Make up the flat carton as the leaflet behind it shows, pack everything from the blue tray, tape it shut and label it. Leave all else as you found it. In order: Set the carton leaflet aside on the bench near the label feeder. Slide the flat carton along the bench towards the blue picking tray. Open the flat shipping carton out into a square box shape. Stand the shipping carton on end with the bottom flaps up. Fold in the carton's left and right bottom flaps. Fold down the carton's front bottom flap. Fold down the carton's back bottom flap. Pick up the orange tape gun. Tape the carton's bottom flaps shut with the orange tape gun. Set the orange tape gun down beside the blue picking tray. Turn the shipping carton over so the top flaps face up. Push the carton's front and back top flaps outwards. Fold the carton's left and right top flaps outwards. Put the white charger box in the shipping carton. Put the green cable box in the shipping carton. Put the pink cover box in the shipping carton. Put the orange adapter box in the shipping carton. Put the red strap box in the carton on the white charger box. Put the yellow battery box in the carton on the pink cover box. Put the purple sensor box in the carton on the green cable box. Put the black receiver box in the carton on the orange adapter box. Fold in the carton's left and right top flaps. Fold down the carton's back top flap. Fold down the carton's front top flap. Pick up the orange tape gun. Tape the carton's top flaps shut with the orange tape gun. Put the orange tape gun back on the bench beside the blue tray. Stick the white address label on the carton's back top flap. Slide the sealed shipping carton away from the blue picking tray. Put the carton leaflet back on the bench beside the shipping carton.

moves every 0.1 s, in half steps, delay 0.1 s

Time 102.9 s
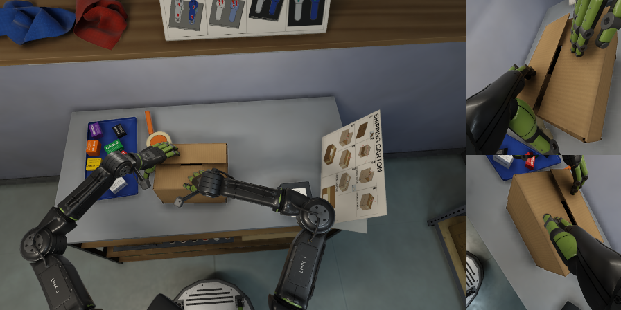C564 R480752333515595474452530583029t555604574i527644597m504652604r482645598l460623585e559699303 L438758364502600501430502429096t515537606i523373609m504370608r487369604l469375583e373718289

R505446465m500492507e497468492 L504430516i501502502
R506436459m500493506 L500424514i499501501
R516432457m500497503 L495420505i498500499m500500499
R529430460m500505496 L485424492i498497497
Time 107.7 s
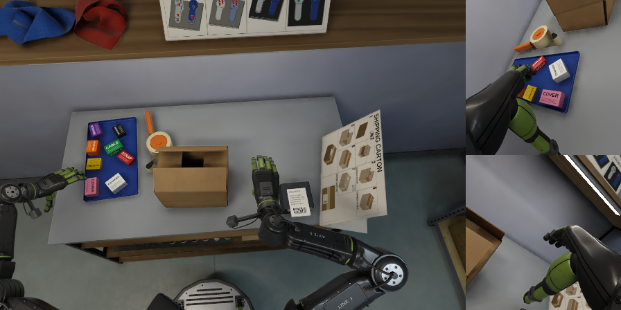C564 R522720339497587550495450587096t515488623i521606624m504606625r488607621l472605602e598702270 L349774345500600500436500423096t515537606i521371607m504370608r487369604l469375583e348725256

hold
L502496500
hold
hold
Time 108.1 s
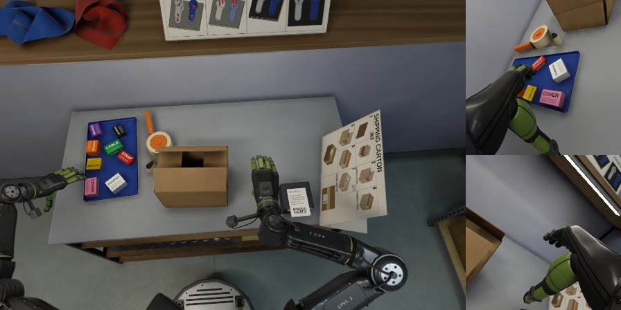C564 R522720339497587550495450587096t515488623i521606624m504606625r488607621l472605602e598702270 L349774345500600500436500423096t515537606i521371607m504370608r487369604l469375583e348725256

R502498500 L502498500
hold
B500501497
B500505490
B499511478
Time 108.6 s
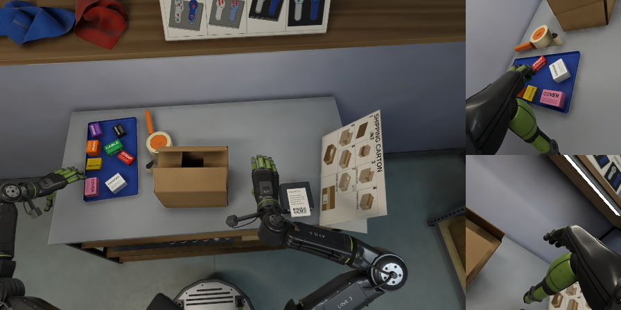C564 R522720339497587550496450587096t515488623i521606624m504606625r488607621l472605602e598701269 L349774346500600500435500424096t515537606i521371607m504370608r487369604l469375583e347725258

R499498496 B499517466
B499522456
B499526447
B499530439
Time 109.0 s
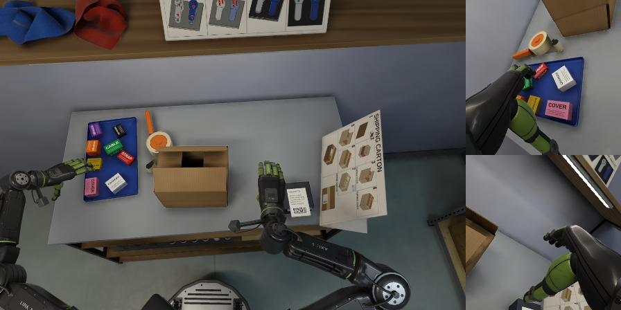C564 R529720331504587550507450586096t515488623i521606624m504606625r488607621l472605602e594702252 L358774361500600500426500433096t515537606i521371607m504370608r487369604l469375583e344725273

B499533432
B499536427
B499537424
B500538423
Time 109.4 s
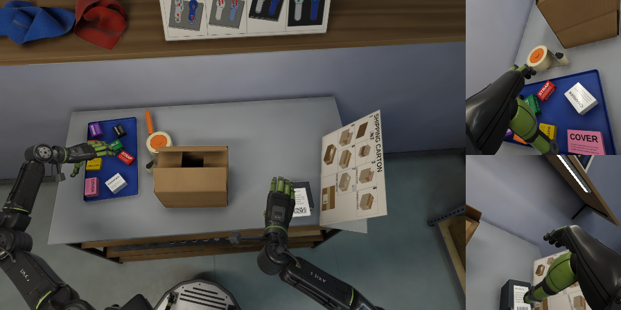C564 R536720318513587548523450583096t515488623i521606624m504606625r488607621l472605602e583702225 L374774380500600500414500448096t515537606i521371607m504370608r487369604l469375583e344725300

B500538423
B500537425
B499534429
L501496496 B499531435
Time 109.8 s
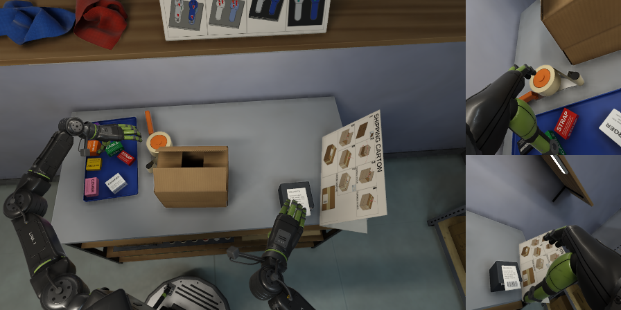C564 R541720300525587543544450575096t515488623i521606624m504606625r488607621l472605602e566702200 L400775401500600499404500472096t515537606i521371607m504370608r487369604l469375583e350725328

B499528442
B499524451
B499520461
B499514471
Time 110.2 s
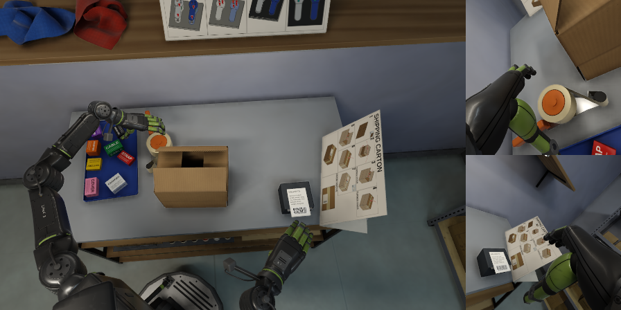C564 R542720288532587539555450567096t515488623i521606624m504606625r488607621l472605602e551702185 L418774409500600500401500487096t515537606i521371607m504370608r487369604l469375583e357725345

B500509482
hold
hold
hold
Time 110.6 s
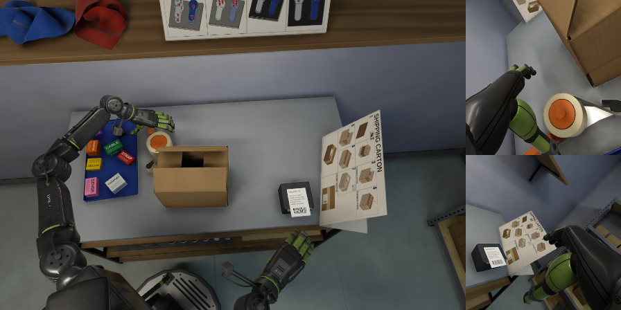C564 R542720286533587538557450565096t515488623i521606624m504606625r488607621l472605602e547702183 L422774411500600500400500490096t515537606i521371607m504370608r487369604l469375583e359725348

hold
hold
hold
hold
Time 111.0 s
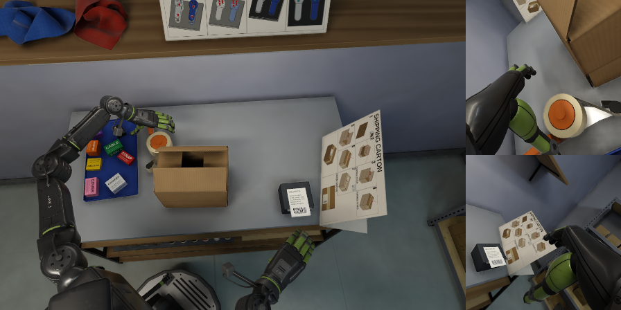C564 R542720286533587538557450565096t515488623i521606624m504606625r488607621l472605602e548702183 L422774411500600500400500490096t515537606i521371607m504370608r487369604l469375583e359725348

hold
hold
hold
L499532496t500493507i500510509m500511510r500511509l502508510
L499566496t500491508i500503502m500502502r500506505l502505506
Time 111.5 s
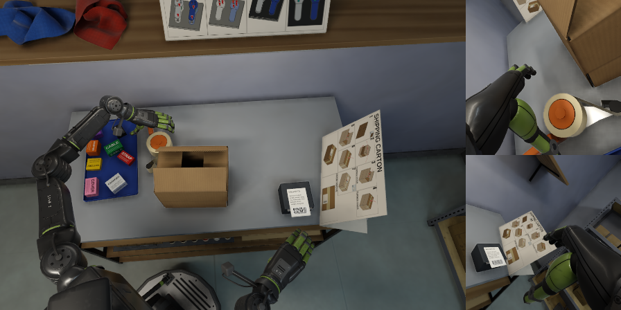C564 R542720286533587538557450565096t515488623i521606624m504606625r488607621l472605602e547702183 L422780411500600499400500490096t515534609i521374611m504374612r487374609l470378587e359726348

L499578496502502500500t500493505i500504502m500502501r500505505l502505505
L501570496i500505503m500505503r500504503l501503503
L499558496t500499500i500504503m500505504
L500548498i500503503
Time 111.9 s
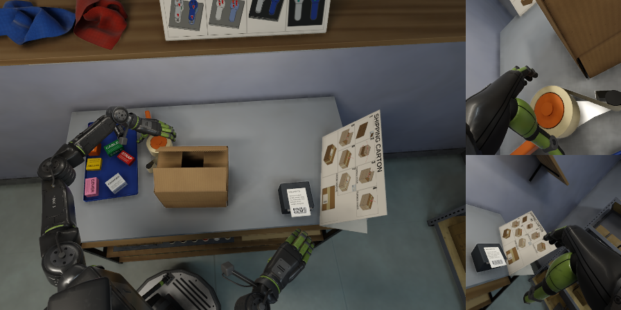C564 R542720286533587538557450565096t515488623i521606624m504606625r488607621l472605602e547702183 L422793411500600500400500491096t515529612i521379614m504378615r488379612l472384593e360732348

L502542498t500499501i500502502m500502502
L499540496
L500522498t500499501
L500506498t499500500i500502501
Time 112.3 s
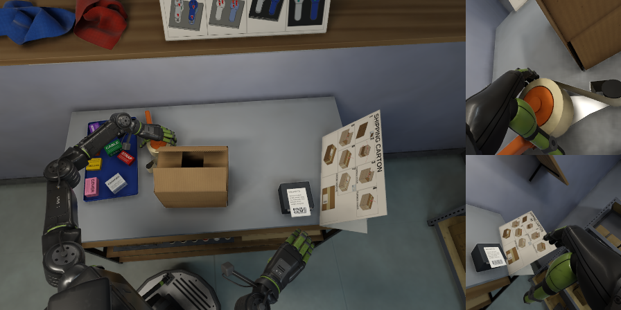C564 R542720286533587538557450565096t515488623i521606624m504606625r488607621l472605602e547702183 L422802411500600500400500491096t516527614i521381616m504380617r488380613l472384593e363735348

Lt500493504i500506503m500504501
Lt500499501i500499500m500501500
Li500498499
Lt500501500i500501500m500500501
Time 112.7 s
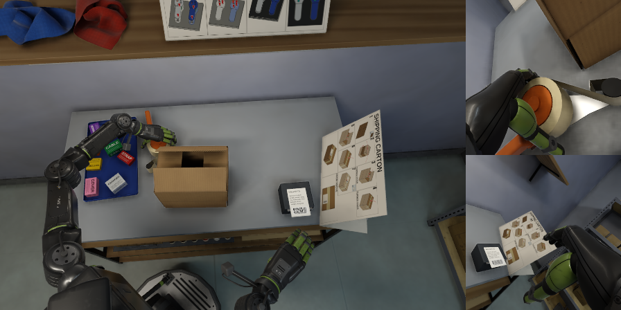C564 R542720286533587538557450565096t515488623i521606624m504606625r488607621l472605602e547702183 L422802411500600500400500491096t515524616i521382617m505381617r488380613l472384593e363735348

Lt500502499i500504503m499502502r500503502l500504503
Lt500496502i500505503m499504503r500504503l500505504
Lt500495503i500503503m500505504r500504503l500505504
Lt500495503i500502501m500504503r500504503l500508506
